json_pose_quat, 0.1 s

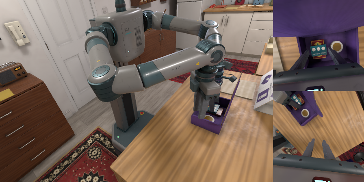R 662 -239 1033, 0 0 -100, 71 -70 0, 35. L 670 44 857, 14 0 -99, 0 -100 0, 86. Base. Camera 780 -709 1488, -57 58 -58, 77 62 -13
{"right": {"position": [0.662, -0.239, 1.033], "rotation": [0.000, 0.922, 0.386, 0.000], "gripper": 0.035}, "left": {"position": [0.670, 0.044, 0.857], "rotation": [0.002, 0.998, 0.000, 0.070], "gripper": 0.086}, "base": [0.000, 0.000, 0.000]}

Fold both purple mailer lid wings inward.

{"left": {"position": [0.670, 0.050, 0.921], "rotation": [0.003, 0.998, -0.009, 0.069], "gripper": 0.079}}
